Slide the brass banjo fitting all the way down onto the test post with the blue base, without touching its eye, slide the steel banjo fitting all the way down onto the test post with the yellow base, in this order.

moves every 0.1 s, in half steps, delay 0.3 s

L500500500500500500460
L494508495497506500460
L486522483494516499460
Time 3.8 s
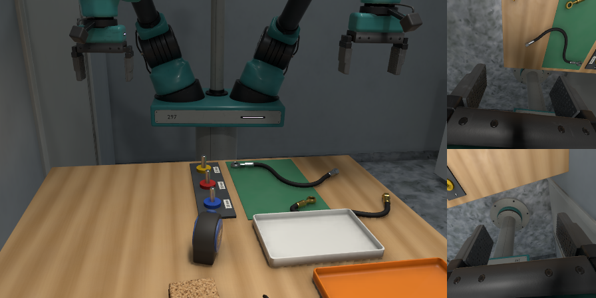C522 R434545467500600499400500495094 L573535452500600499400500495094

L477534475491524501460
L472540468488530501460
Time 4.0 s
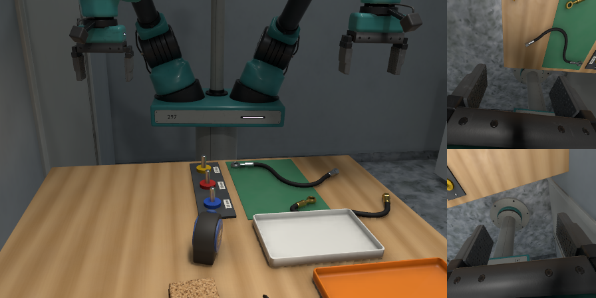C522 R434545467500600499400500495094 L573536452500600499400500496088

L471544467488532501460
L468546466487532502467
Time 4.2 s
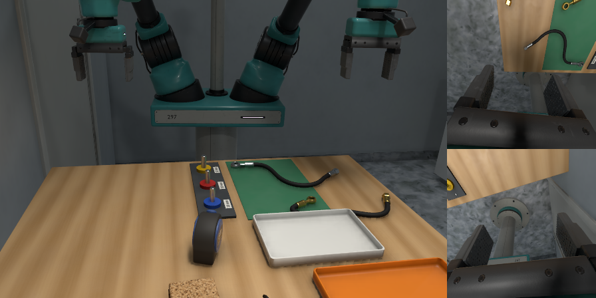C522 R434545467500600499400500495094 L571539449500600497400500503070

L469544468488532504500
L469544468488534504500
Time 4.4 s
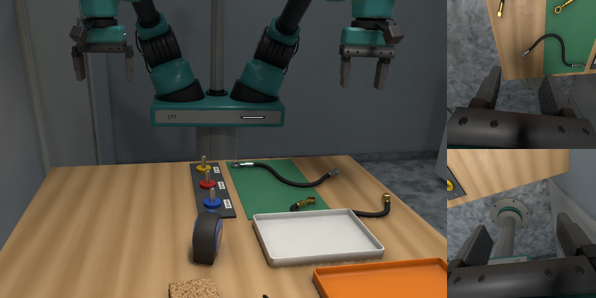C522 R434545467500600499400500495094 L567543446499600492401500515052

L470546465488534504500
L469548468489532505500
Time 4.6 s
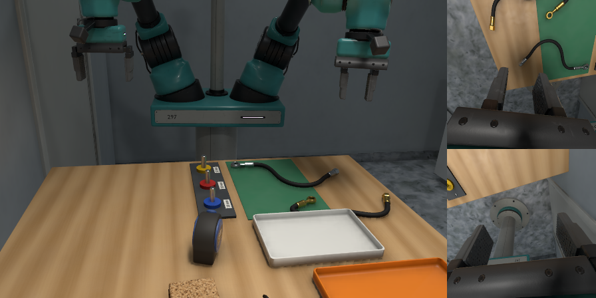C522 R434545467500600499400500495094 L564548442497599488404500527034

L469552468489532508500
L469552468489532508500
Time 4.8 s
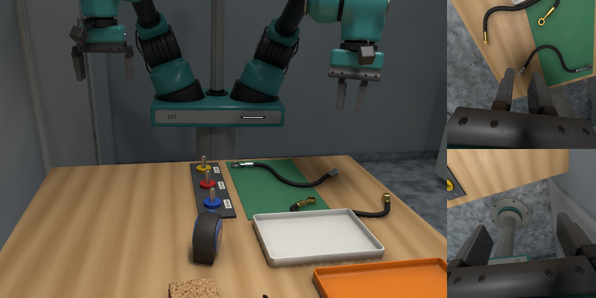C522 R434545467500600499400500495094 L560553439494599484408500539023

L468554466490532507500
L468556469490532507500
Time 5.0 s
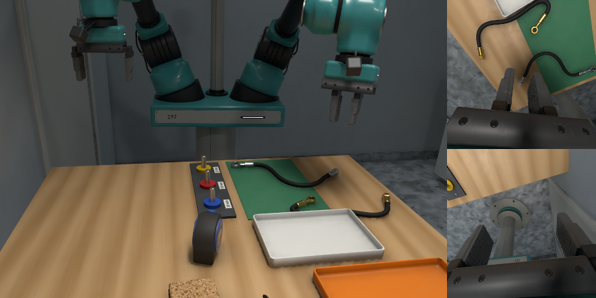C522 R434545467500600499400500495094 L557559435489598482414500551023

L468560469489532508500
L468562469490532510500
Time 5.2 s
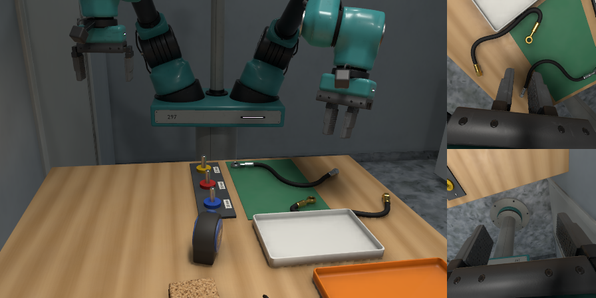C522 R434545467500600499400500495094 L553565431484597480421500561023

L474558474493526507500
L482544481495518506500
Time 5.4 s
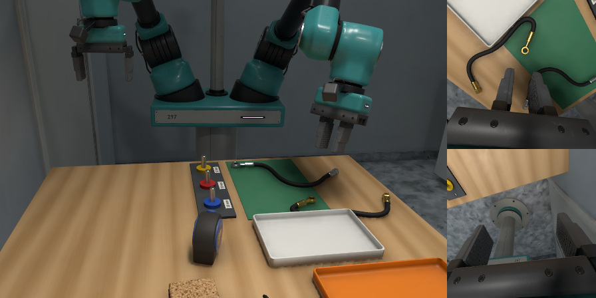C522 R434545467500600499400500495094 L550571428479595478429500570023

L487524489498512504500
L495510496
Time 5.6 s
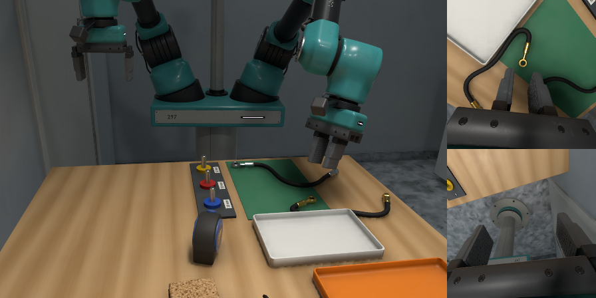C522 R434545467500600499400500495094 L546578425473594478438500578023

hold
hold
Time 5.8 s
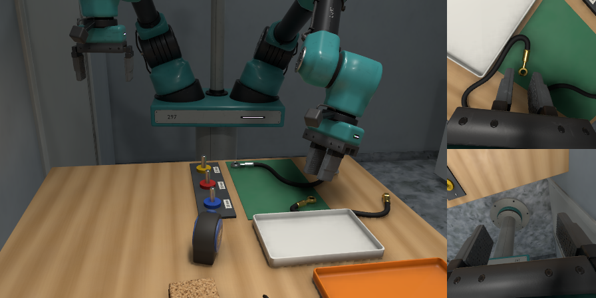C522 R434545467500600499400500495094 L545582423470593479442500582023

L497502500
L487508495
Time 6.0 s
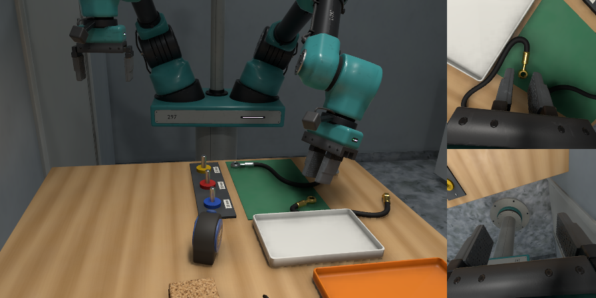C522 R434545467500600499400500495094 L544582423469593479443500582023

L473518487500498500500
L466528483
L463534482
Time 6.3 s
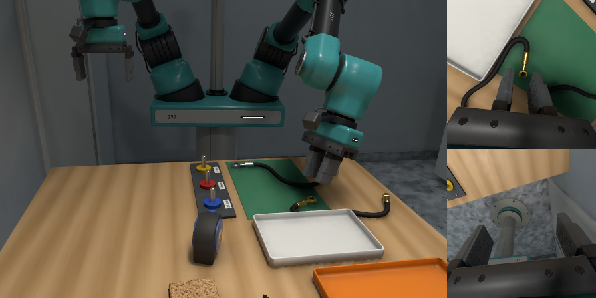C522 R434545467500600499400500495094 L544583423469593479443500582023

L475534489
L491532494
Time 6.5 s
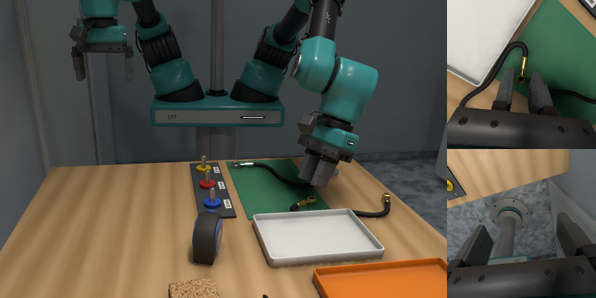C522 R434545467500600499400500495094 L541584421469593479443500582023

L502524499
L500518500
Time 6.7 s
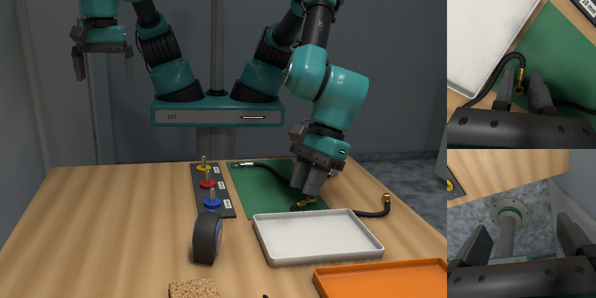C522 R434545467500600499400500495094 L537588420469593479443500582023

L498510501
hold
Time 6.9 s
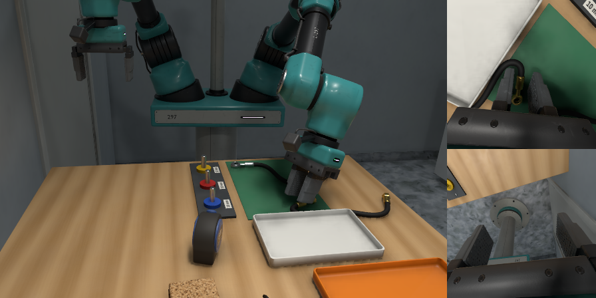C522 R434545467500600499400500495094 L536592419469593479443500582023

hold
hold
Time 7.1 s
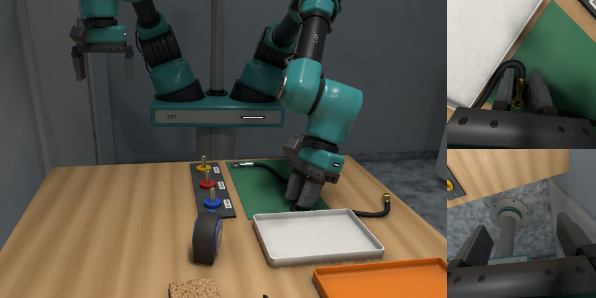C522 R434545467500600499400500495094 L536594419469593479443500582023

L500500500500500500476
hold
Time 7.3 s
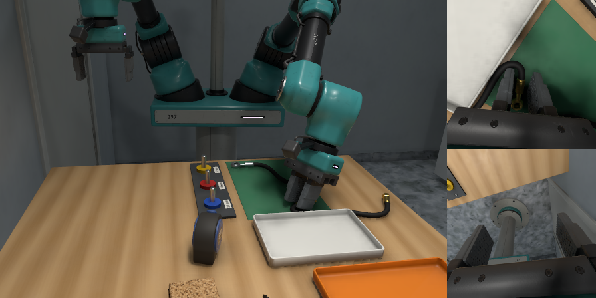C522 R434545467500600499400500495094 L536594419469593479443500582023

hold
hold
L500496500
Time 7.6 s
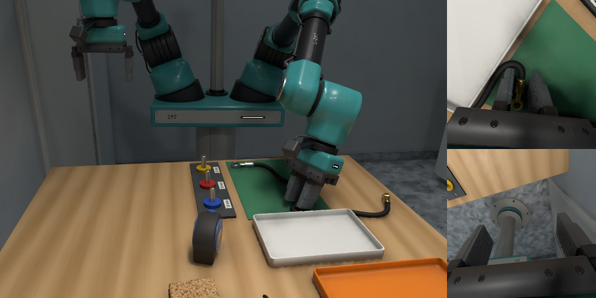C522 R434545467500600499400500495094 L536594419469593479443500582019

L500480500
L500460500
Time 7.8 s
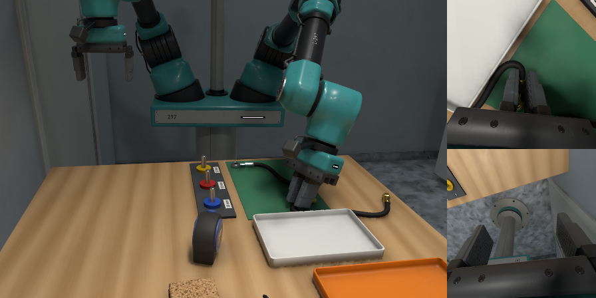C522 R434545467500600499400500495094 L536594419469593479443500582011

L488442501500496500500
L472436498500494500500
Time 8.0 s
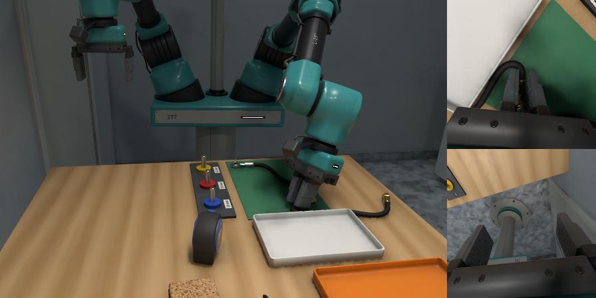C522 R434545467500600499400500495094 L536594419469593479443500582011

L445454495500488500500
L422484494498484501500
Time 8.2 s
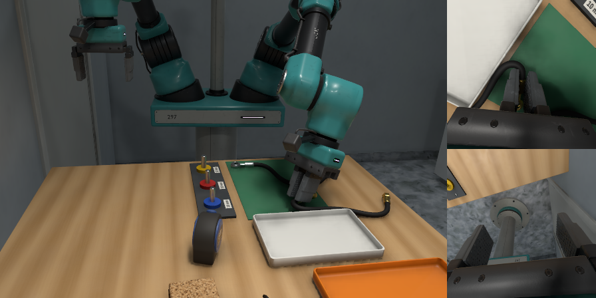C522 R434545467500600499400500495094 L536590419469593479443500582011

L409496489498484501500
L411500485498486501500
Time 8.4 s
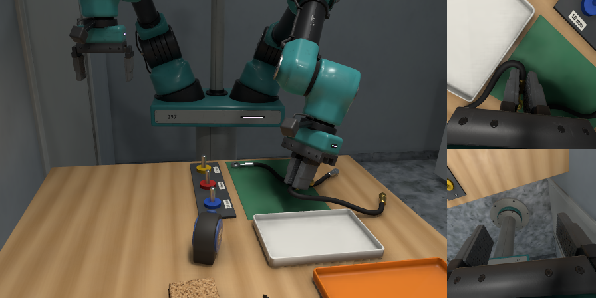C522 R434545467500600499400500495094 L533583419470593478441500580011

L408500482497488502500
L409498479495490504500
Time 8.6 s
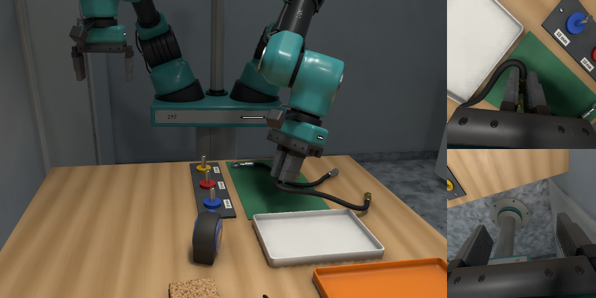C522 R434545467500600499400500495094 L524580418471593476436500577011

L412498480497490502500
L414500480497490502500
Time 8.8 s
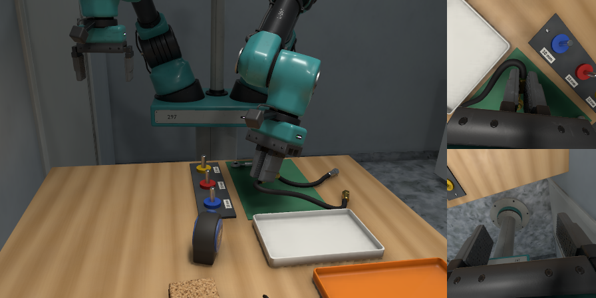C522 R434545467500600499400500495094 L515580417472592474432500573011

L430502484497492502500
L450504489498494501500
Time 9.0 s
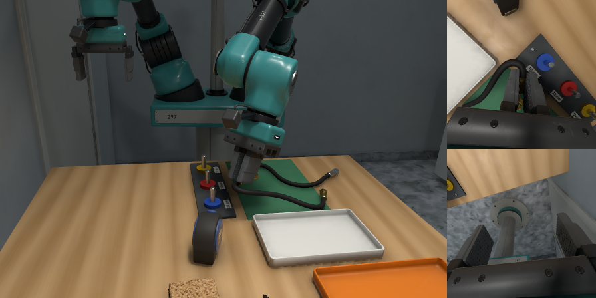C522 R434545467500600499400500495094 L505580415472592472429500570011

L474506494
L492508499
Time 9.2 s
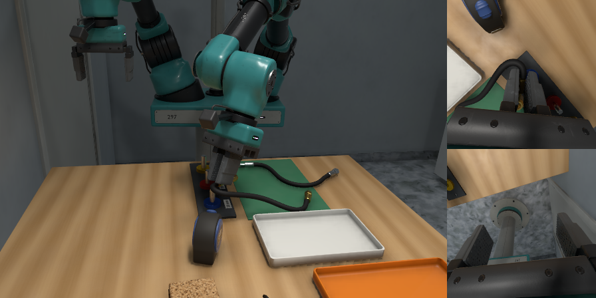C522 R434545467500600499400500495094 L495580413472591470426500567011

L500502500498500501500
L500500500
